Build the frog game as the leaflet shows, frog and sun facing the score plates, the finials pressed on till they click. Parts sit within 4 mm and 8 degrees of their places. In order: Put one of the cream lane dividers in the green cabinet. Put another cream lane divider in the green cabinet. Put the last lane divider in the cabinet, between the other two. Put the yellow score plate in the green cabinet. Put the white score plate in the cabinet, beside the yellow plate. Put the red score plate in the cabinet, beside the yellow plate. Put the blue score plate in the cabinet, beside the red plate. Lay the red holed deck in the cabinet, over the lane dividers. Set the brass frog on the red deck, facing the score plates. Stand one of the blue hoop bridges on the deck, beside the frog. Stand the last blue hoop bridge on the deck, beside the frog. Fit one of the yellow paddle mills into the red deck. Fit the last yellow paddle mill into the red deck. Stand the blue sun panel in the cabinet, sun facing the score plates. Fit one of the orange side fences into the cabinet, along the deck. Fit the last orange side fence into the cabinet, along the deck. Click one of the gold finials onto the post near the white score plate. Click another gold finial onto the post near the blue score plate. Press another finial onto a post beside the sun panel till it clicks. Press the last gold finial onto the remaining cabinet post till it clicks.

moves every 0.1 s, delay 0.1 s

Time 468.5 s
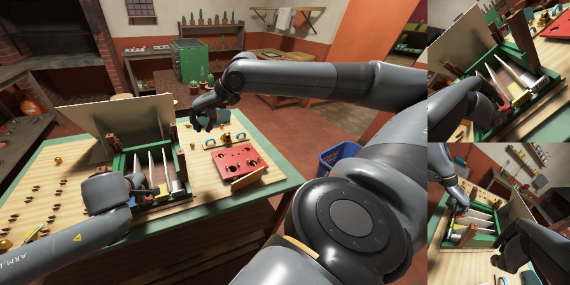C540 R492575362498600504404498528013t517532623i525562625m506562625r487541566e592526308 L443617322501600499526499403013t517468624i525439624m506439625r487460565e386562232 E461540

L499441499r500500501
L497440498
L487447493501500501500t500504500i500495500m500495499
L471461484502499501500
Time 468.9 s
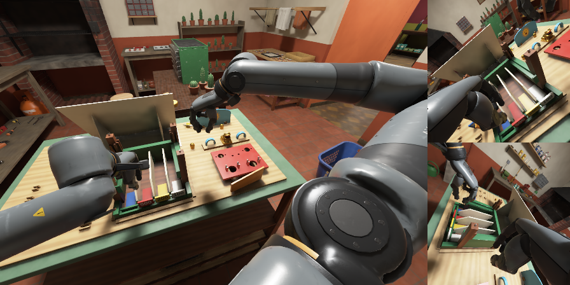C540 R492576362498600503404498528013t517532623i525562625m506562625r487541566e592526308 L442590322501600499526499403013t517468624i525439624m506439625r487460567e384548230 E461540

L456476480503498501500m500496500e486488457
L446490481503499501500e488492451
L444498493503499501500
L445501510503499501500
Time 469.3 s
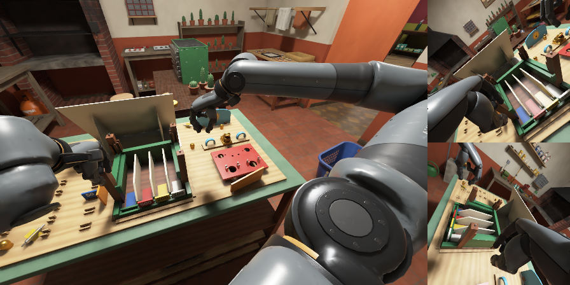C539 R492576362498600504404498528013t517532623i525562625m506562625r487541566e592526308 L422581315499600504528504404022t517472624i525434625m506434625r487460567e379545211 E461540

L448501525503499502500
L450504531502498502500
L455512530502498501500e501507511
L462523526503499501500e501510510
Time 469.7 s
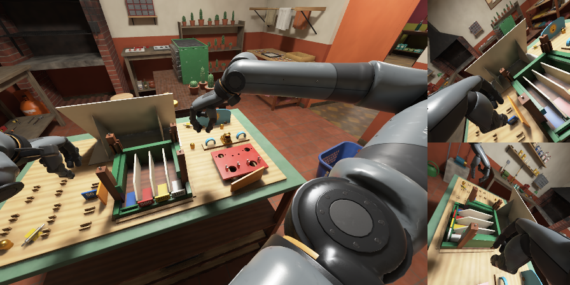C540 R492576362498600504404498528013t517532623i525562625m506562625r487541566e592526308 L400582325497600507530508405022t517472624i525434625m506434625r487460567e379547212 E461540

L472533519
L483541511
L493545506
L499545502
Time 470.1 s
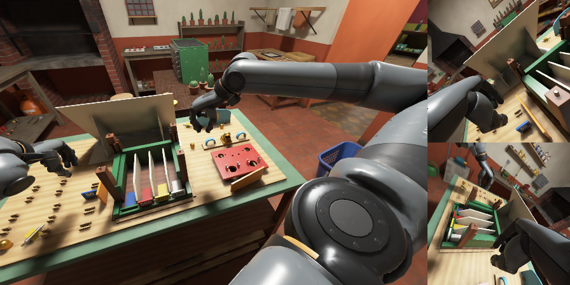C539 R492576362499600504404498528013t517532623i525562625m506562625r487541566e592526308 L389597332497600509530510405022t517472624i525434625m506434625r487460567e379555215 E461540

L500542500
L500538500
L500528500
L501513500
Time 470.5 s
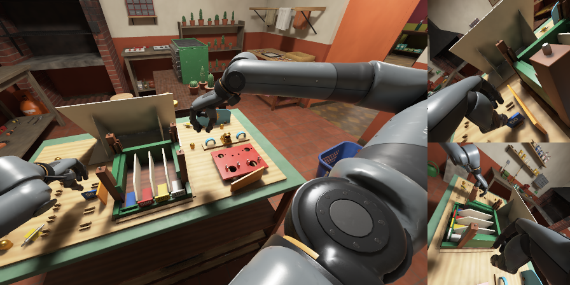C539 R492575362498600504404498528013t517532623i525562625m506562625r487541566e592526308 L389615332496600509530510405022t517472624i525434625m506434625r487460567e380563215 E461540

hold
hold
hold
hold
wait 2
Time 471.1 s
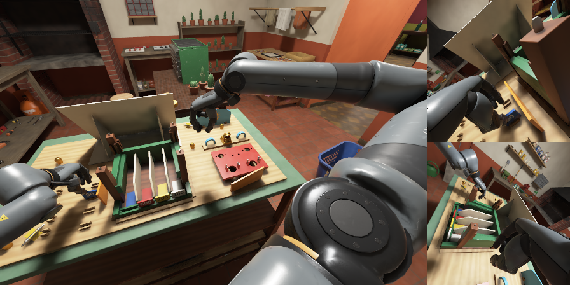C539 R492576362499600504404498528013t517532623i525562625m506562625r487541566e592526308 L389616333496599510530510405022t517472624i525434625m506434625r487460567e380564215 E461540

L500508499501500500500e500501499
L500517499
L499520499
L500517500
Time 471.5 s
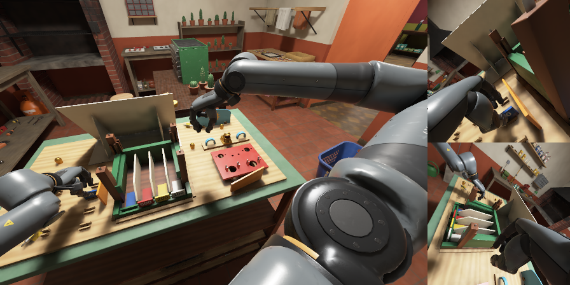C539 R492576362498600504404498528013t517532623i525562625m506562625r487541566e592526308 L389622332496599510530511405022t517472624i525434625m506434625r487460567e381566215 E461540

L500510500
hold
hold
Lt500496500i500502500m500503500
L500500500t500494500i500505500m500505500
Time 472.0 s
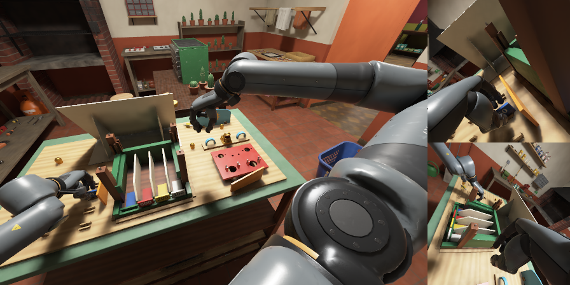C539 R492576362498600504404498528013t517532623i525562625m506562625r487541566e592526308 L389625332496599510530511405022t517472624i525434625m506434625r487460567e381567215 E461540

Lt500494500m500506500
Lt500495500i500505500m500506500
Lt500495500i500505500m500506500
Lt500495500i500505500m500506500
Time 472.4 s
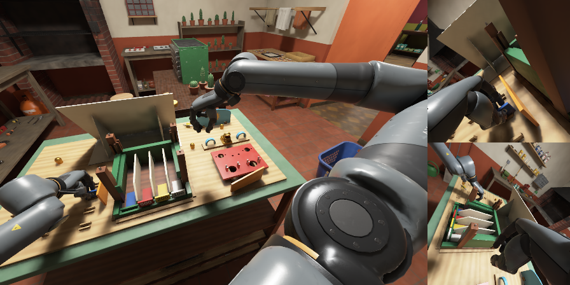C539 R492576362498600504404498528013t517532623i525562625m506562625r487541566e592526308 L389625332496599510530511405009t517465624i525439625m506441625r487460567e381567215 E461540

Lt500495500i500505500m500506500
Lt500499500i500505500m500501500
Lt500496499i500501500m500502499
Lt501491497i500502498m500504497r500500499
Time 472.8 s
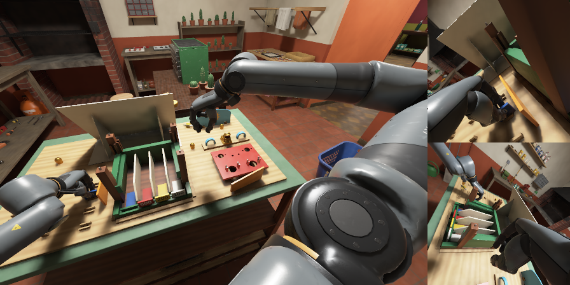C539 R492576362498600504404498528013t517532623i525562625m506562625r487541566e592526308 L389624332496599511530511405003t517464625i524444625m506444626r487460567e381567215 E461540

Lt501487496i500504498m500506497r500500497
Lt501487495i500506497m500507496
L500499500m500507497r500500497
L500494500r500500497
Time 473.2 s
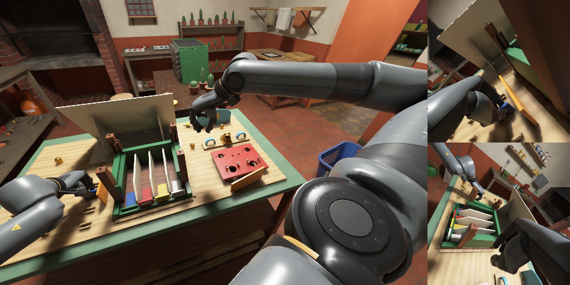C539 R492576362498600504404498528013t517532623i525562625m506562625r487541566e592526308 L389625332496599510530511405001t517462624i524444624m506444625r487460564e381567215 E461540

L500487500i500505498r500500497
L500484500
L501486500r500500497
L501492500
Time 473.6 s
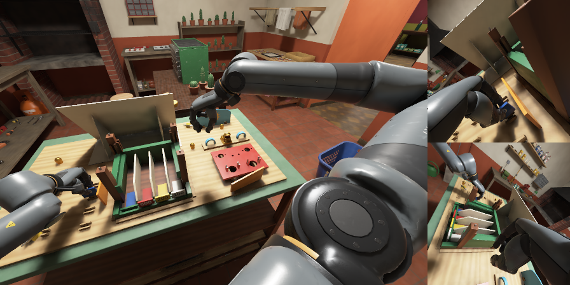C539 R492576362498600504404498528013t517532623i525562625m506562625r487541566e592526308 L389620332496599510530511405001t517462623i524443624m506445625r487460561e381565215 E461540

hold
L499500499t502488496r500499498
hold
L500497500
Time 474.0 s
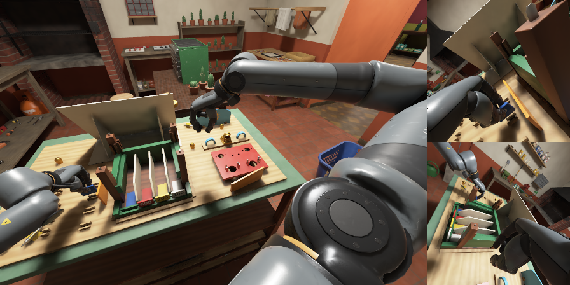C540 R492576362498600504404498528013t517532623i525562625m506562625r487541566e592526308 L389618332496599510530511405001t517462623i524443624m506445625r487459558e380564214 E461540

L501484500i499506498r500499499
L503469498
L510458491501501500500e495477489
L518454483502501501500
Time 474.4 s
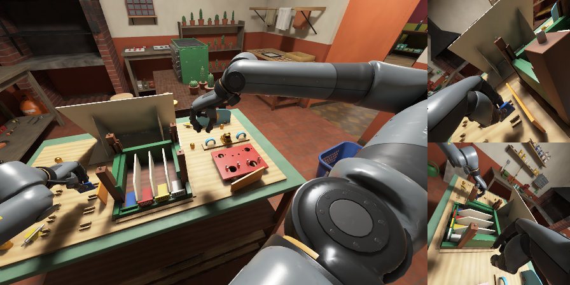C540 R492576362499600503404498528013t517532623i525562625m506562625r487541566e592526308 L390610331496599511530511405001t517462623i524443624m506445625r487458557e379559213 E461540

L529463472503501501500
L537477464504502502500
L542488460504502502500
L545494463504502502500e500499478
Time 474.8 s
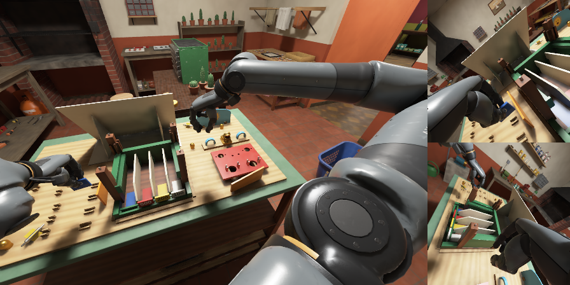C539 R492576362498600503404498528013t517532623i525562625m506562625r487541566e592526308 L401596321495599516528517405001t517462623i524443624m506445625r487458557e378554204 E461540

L550495478505503503500e500504495
L552496494507503503500e501513515
L546508507507503502500e504523528
L534522513505502502500e505528527
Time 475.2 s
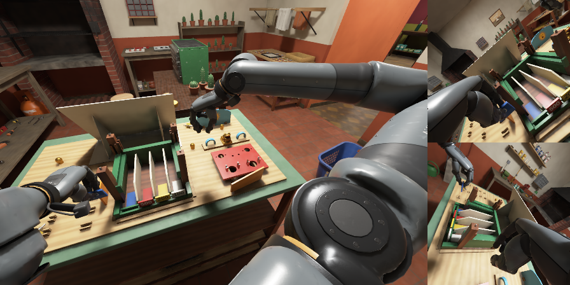C539 R492576362499600504404498528013t517532623i525562625m506562625r487541566e592526308 L421593312491597525524526406001t517462623i524443624m506445625r487458557e378557202 E461540

L519534510503501501500e506528516
L506540503e506526503
L500539499e505522496
L500534499e504518496
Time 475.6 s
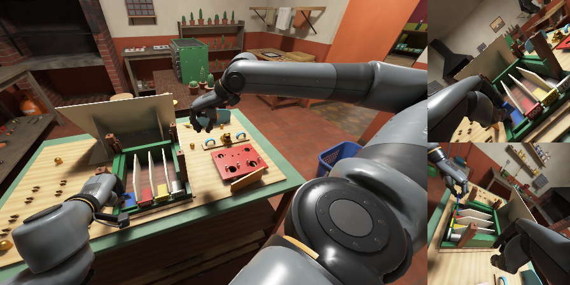C540 R492576362498600504404498528013t517532623i525562625m506562625r487541566e592526308 L431608315490595530521531407001t517462623i524443624m506445625r487458557e381571208 E461540

L500520500
L500507500
hold
hold
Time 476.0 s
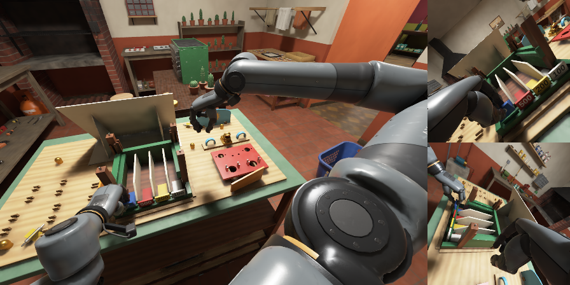C540 R492576362499600504404498528013t517532623i525562625m506562625r487541566e592526308 L431615315490595530521531407001t517462623i524443624m506445625r487458557e382573208 E461540

hold
hold
hold
L501503501500501501500
L501507501500502502500
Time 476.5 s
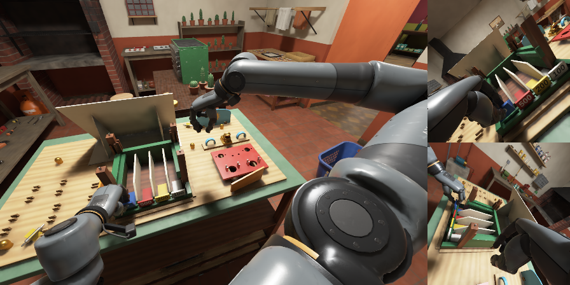C539 R492576362498600504404498528013t517532623i525562625m506562625r487541566e592526308 L431616315490595530521531407001t517462623i524443624m506445625r487458557e382574208 E461540

L500509501
L499509501
L499507503
L498504505
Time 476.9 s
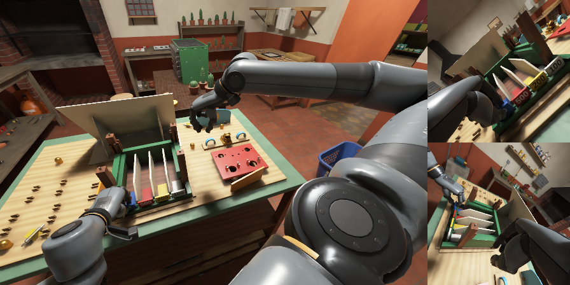C539 R492576362498600504404498528013t517532623i525562625m506562625r487541566e592526308 L431619316489595530519532407001t517462623i524443624m506445625r487458557e382575208 E461540

L498505504
L499507502
L500505501
Lt500488496r500499500
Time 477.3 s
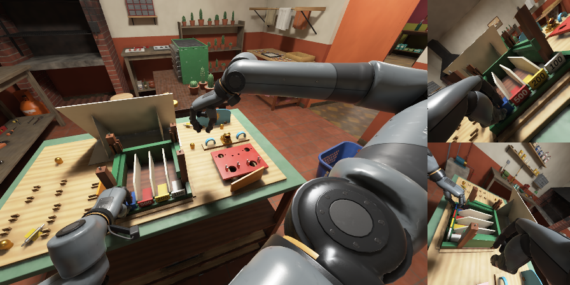C539 R492576362498600504404498528013t517532623i525562625m506562625r487541566e592526308 L430622317489595530519531407001t517462623i524443624m506445625r487458557e383576209 E461540

hold
hold
hold
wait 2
R501485500 Lt500494498i500503499m500503498
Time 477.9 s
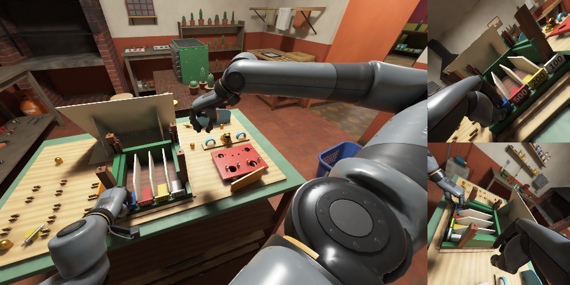C539 R492576362498600504404498528013t517532623i525562625m506562625r487541566e592526308 L430622317489595530519531407001t517462623i524443624m506445625r486457557e383577209 E461540

R503469500500499500500t500497500i500503500m500503500 Lt499500500i500501500m500501500
R512458501500496500500t500491500i501509500m500509500 L500500500t500501500i500499500m500499500
R523455503500492500500t500486500i501514500m500514500 Lt500502500i500498500m500498500
R538463505499487499500t500483500i502517500m500516500 Lt500502500i500498500m500498500
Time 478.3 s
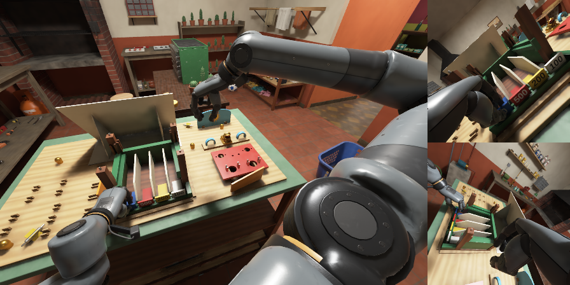C539 R497559363498600504402497522029t517524623i526570625m506570625r487541566e594526306 L430622317489595530519532407005t517464624i525441625m506443625r486457557e383577209 E461540

R549477506498483499500t500482500i502517500m500517500 Lt500502500i500497500m500497500
R554492507498481499500t500484500i501515500m500515500 Lt500503500i500497500m500497500
R554505507499481499500 L500498500i500499500m500496500r500501504
R547519506499483499500 L500486500t500502500m500497499r500501505
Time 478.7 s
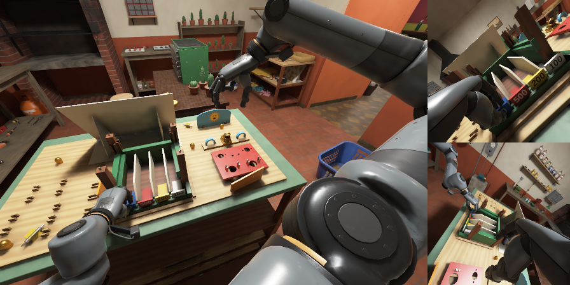C539 R519555365498600502400498496067t517505624i527589625m506589625r487541566e597527301 L430621317489595530519532407011t516467624i525438625m506440625r486458557e383577209 E461540

R537530505499487499500 L499473498499500499500t500502500i500499500r500501505e494482501
R524538503499491499500 L492463490498500496500t500507500i501494500m500493500r500501505e490471489
R514542501499495499500 L484459481497500493500t500509500i501492500m500492500r500501505e489464473
R506542500e502504499 L476462472496500489500r500501504e491459457
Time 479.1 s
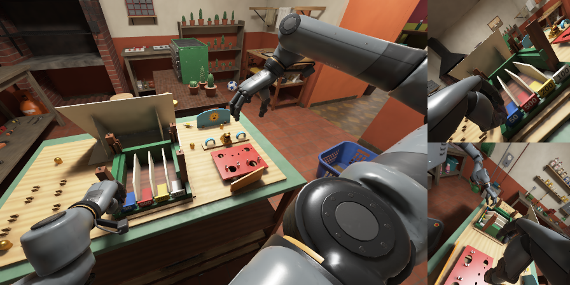C540 R531570366498600500402498481070t517503623i527590625m506590625r487541566e598528298 L427607313494596528521528406023t516472624i525434625m506433625r487459564e379566203 E461540

R501542499 L470467467495499487500e497454449
R499541499e500500500 L465468471494499486500e503450449
R500541500e499500502 L461467480494499485500i500499500
R501542501 L457468494495499485500
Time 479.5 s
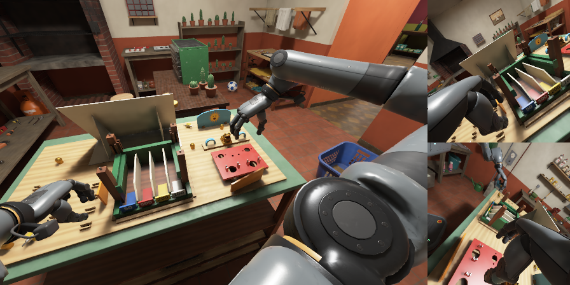C539 R531588366499600500402499481070t517503623i527590625m506590625r487541566e598529299 L413593301514597520527516405029t516476624i526430625m506430625r487460566e380545183 E461540

R500541501 L454470506495499485500
R499542500 L453472514495499486500
R499541500 L455474518496499487500
R500537500 L463478516497500489500
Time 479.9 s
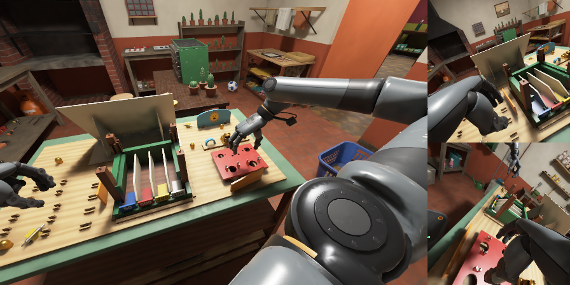C539 R531604366499600500402499481070t517503623i528590625m506590625r487541566e597529301 L395581305531594515530505405030t516476624i526430625m506430625r487460566e381539182 E461540

R500532500 L473483512498500491500
R500519500 L486491506
L496497501499500499500
R501500499 L500500499
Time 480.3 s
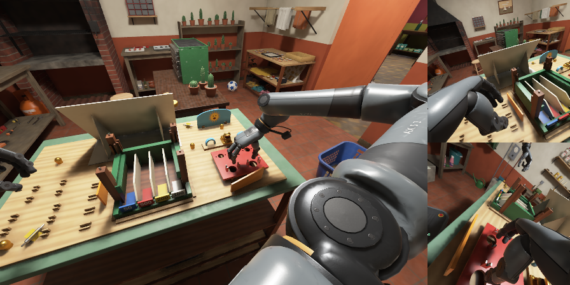C540 R531615366499600500402499481070t517503623i527590625m506590625r487541566e594529306 L386575309541590512530499405030t516476624i526430625m506430625r487460566e379540189 E461540

hold
hold
hold
hold
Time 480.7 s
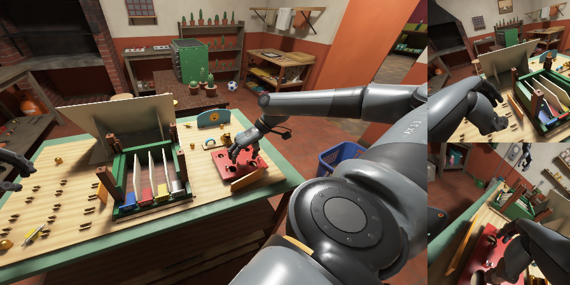C540 R531615366499600500402499481070t517503623i528590625m506590625r487541566e595529306 L386576309541591512530499405030t516476624i526430625m506430625r487460566e379540190 E461540

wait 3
Rt500499500i500501500
Rt500496500i500505500m500488497
Rt500491500i501510500m500465481
Rt500487499i501513499m500458463
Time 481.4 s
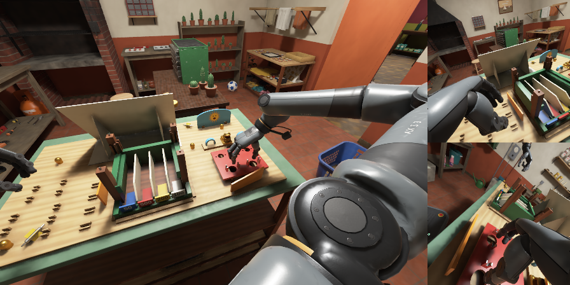C539 R531615366499600500402499481070t517499624i528595625m506575620r487541566e595529306 L386576309541591512530499405030t516476624i526430625m506430625r487460566e379540190 E461540

Rt500488499i501510499m500469459
hold
hold
Rm500499494
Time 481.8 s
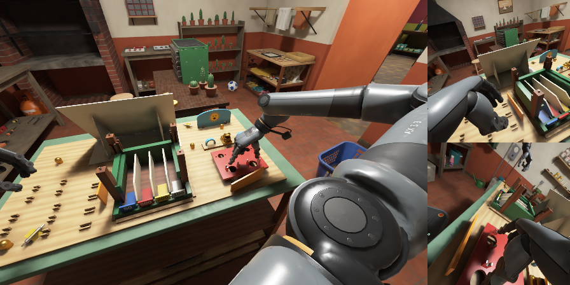C539 R531615366499600500402499481070t516488622i529605624m506544580r487541566e595529306 L386576309541591512530499405030t516476624i526430625m506430625r487460566e379540190 E461540

Rm500500495
hold
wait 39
Rt500512502i499495501
R500501500i499489501
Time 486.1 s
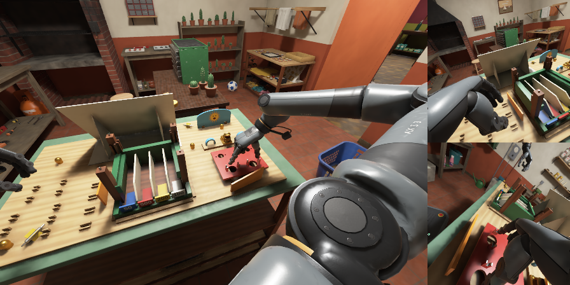C539 R531615366499600500402499481071t516487622i529605624m506544575r487541566e595529306 L386576309541591512530499405030t516476624i526430625m506430625r487460566e379540190 E461540

R500501500500500501500i499489501
R500501500t500506500
R500501500t500505500i499495500
R500502500
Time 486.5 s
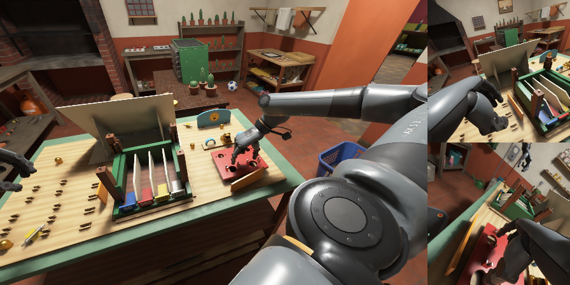C539 R531616366498600500402498481053t517500624i528594625m506544575r487541566e594529306 L386576309541591512530499405030t516476624i526430625m506430625r487460566e379540190 E461540

Rt501515500i499485500m500500498r500500498
R500501499t500503500i500498500m500499500r500499500
R500501499t500498500i500502500m500500501r500500501
R500502500499499500500m500500501
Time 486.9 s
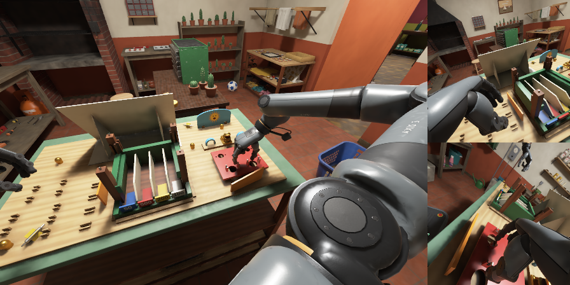C539 R531616366498600500402498481039t517509624i527585625m506543574r487540566e594529306 L386576309541591512530499405030t516476624i526430625m506430625r487460566e379540190 E461540

hold
R500502500500500500500
R500508500
R500514500
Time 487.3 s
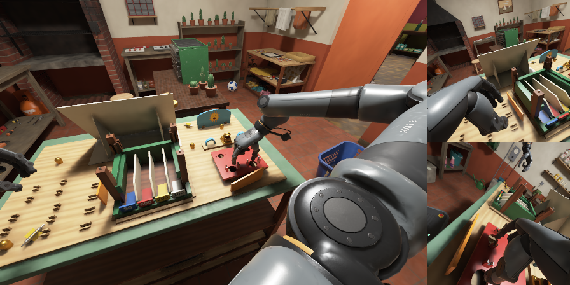C540 R531618366498600500402498481047t517503624i527589625m506544575r487541567e594529307 L386576309541591512530499405030t516476624i526430625m506430625r487460566e379540189 E461540

R500517500
R500517500
R500516500
R500515500
